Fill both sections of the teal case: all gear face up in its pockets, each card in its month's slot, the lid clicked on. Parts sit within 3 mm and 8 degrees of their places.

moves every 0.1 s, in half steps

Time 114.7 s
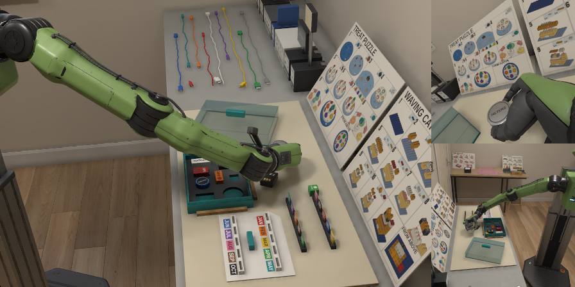C533 R533726587488548587599505511030t515515624i515576625m506545562r490543556e451668543

R500512502488500497500
R500512502487500495500
R500510502489500495500
R500506502
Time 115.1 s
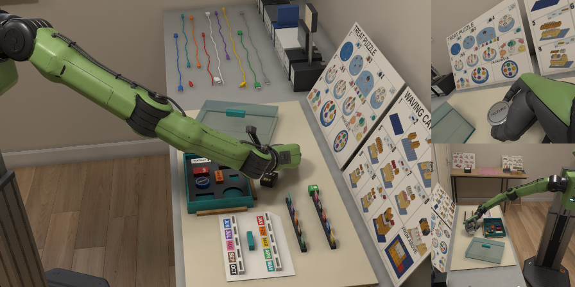C533 R533729587489555583599503511030t515515624i515576625m506545562r490543556e451667541

hold
hold
R498500500
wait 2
R500500502
R500508502e500508498
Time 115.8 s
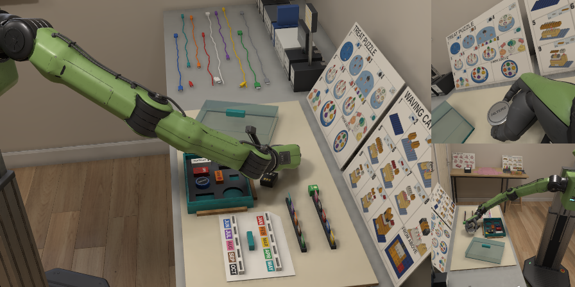C533 R533729587489555583599503511030t515515624i515576625m506545562r490543556e451667541

R500522500e500522498
R500532500e500532498
R500530500e500528498
hold
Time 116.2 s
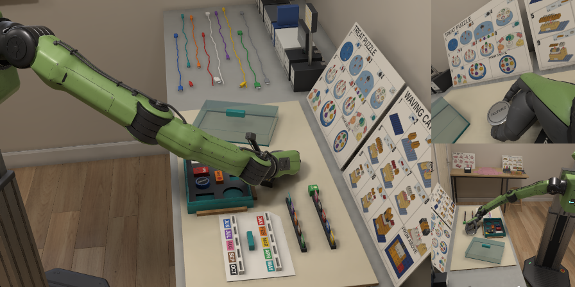C533 R533735587489555583599503511030t515515624i515576625m506545562r490543556e451672541

hold
Rt500516498
hold
hold
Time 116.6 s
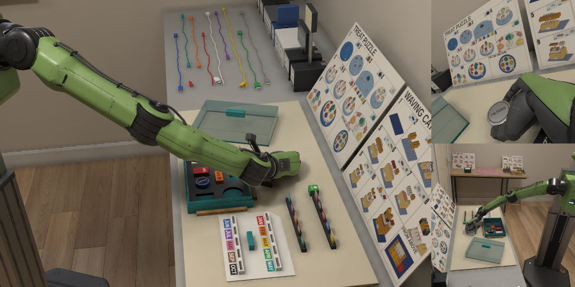C533 R533735587490556583599503511030t515515624i515576625m506545562r490543556e451673541

Rt500508499i501493499
Rt501500500i500499500
Rt500498500i500501500
Rt500497500i500502500
Rt500497500i500504500
Rt500494500i500507500m500499503r500499502
R500500500t500496500m500499507r500497504
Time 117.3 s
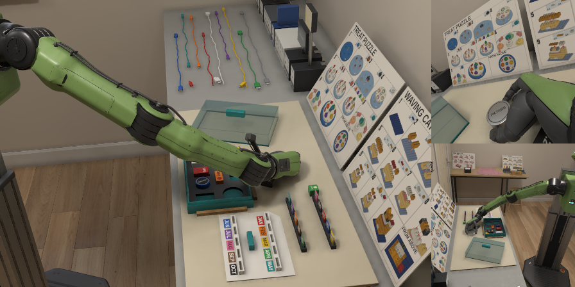C533 R533735587490556582599503511038t516510625i515581625m506544563r490542556e451673541

R500500498i500504500m500499508r500498508
Rm500500506r500499507
Rm500500505r500499507
Rt500501500r500500507
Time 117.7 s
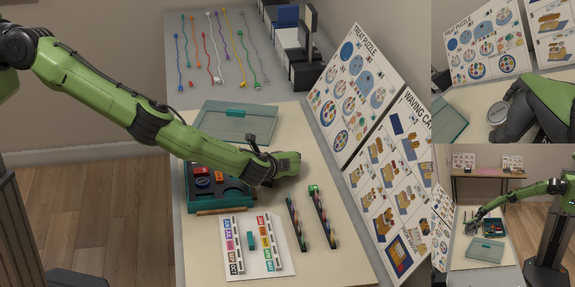C533 R532735587490556582599503510042t516507624i515585625m506543572r490539564e451673541

Rr500501506
Rr499502505
Rr499503503
hold
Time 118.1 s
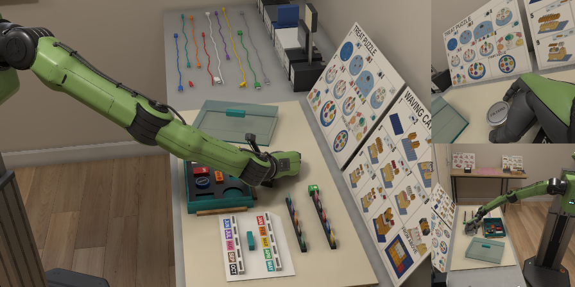C533 R533735587490556582599503510041t516508624i515585625m506543574r489540570e451673541

R500498502r500502501
R500484502e500482498
R500466502r501500499e500464498
R498452501r501499497e500452498
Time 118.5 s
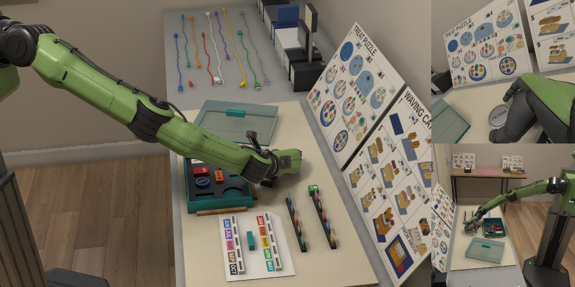C533 R533732587490556582599503510041t516508624i515585625m506543574r490541570e451669541

R496452501r500499496e500454500
R496462501e500462500
R498482500
R500496500
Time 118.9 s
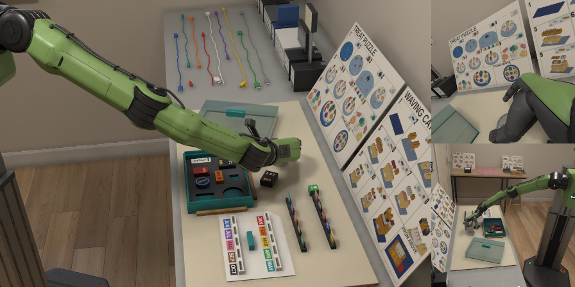C533 R532724587490556582599503511041t516508624i515585625m506543574r490540566e451662541

hold
R500498498
hold
R500498500
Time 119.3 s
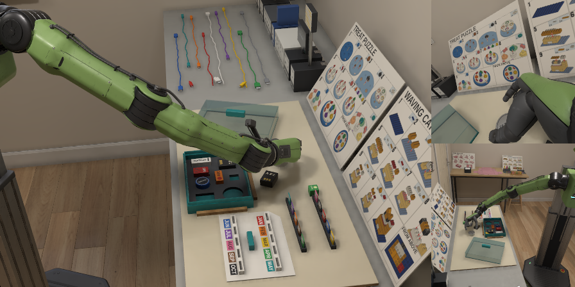C533 R533724587489555583599503511041t516508624i515585625m506543574r490540566e451662541

Rt499499500i500502500m500500502
Rt499494501i502508501m499502516
Rt500486500i505512501m499514536
Rt500483499i506516499m500545546
